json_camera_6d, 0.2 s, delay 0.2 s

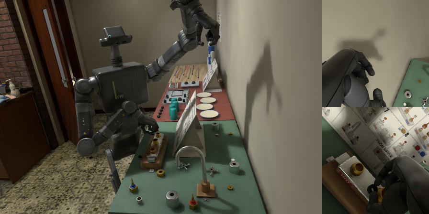R -58 161 1335, 10 93 36, 99 -14 9, 6, tips 18 32 107, 18 60 109, 6 45 63, -10 42 56, -22 42 51. L 187 -242 902, 11 93 36, -68 -20 71, 16, tips 17 -24 106, 17 -67 107, 6 -43 74, -10 -40 66, -21 -39 59. Base. Camera 747, -11 -92 -36
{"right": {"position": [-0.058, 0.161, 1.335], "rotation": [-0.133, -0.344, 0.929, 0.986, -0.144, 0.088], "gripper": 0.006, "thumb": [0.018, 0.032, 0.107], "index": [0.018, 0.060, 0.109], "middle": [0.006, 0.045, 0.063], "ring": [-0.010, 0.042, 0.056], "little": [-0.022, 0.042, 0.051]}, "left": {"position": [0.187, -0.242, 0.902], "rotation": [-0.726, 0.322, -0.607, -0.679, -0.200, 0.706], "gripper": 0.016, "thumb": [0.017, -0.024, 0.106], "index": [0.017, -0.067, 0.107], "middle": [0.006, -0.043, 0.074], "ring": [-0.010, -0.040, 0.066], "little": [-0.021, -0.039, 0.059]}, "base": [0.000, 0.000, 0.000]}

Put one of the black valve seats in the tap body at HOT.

{"right": {"position": [-0.026, 0.141, 1.370], "rotation": [-0.581, -0.242, 0.778, 0.807, -0.297, 0.510], "gripper": 0.000, "thumb": [0.018, 0.038, 0.103], "index": [0.020, 0.052, 0.105], "middle": [0.006, 0.044, 0.063], "ring": [-0.010, 0.042, 0.056], "little": [-0.021, 0.041, 0.051]}, "left": {"position": [0.188, -0.242, 0.902], "rotation": [-0.726, 0.322, -0.607, -0.679, -0.201, 0.706], "gripper": 0.019, "thumb": [0.017, -0.023, 0.106], "index": [0.017, -0.071, 0.108], "middle": [0.006, -0.043, 0.074], "ring": [-0.010, -0.040, 0.066], "little": [-0.021, -0.039, 0.060]}, "base": [0.000, 0.000, 0.000]}
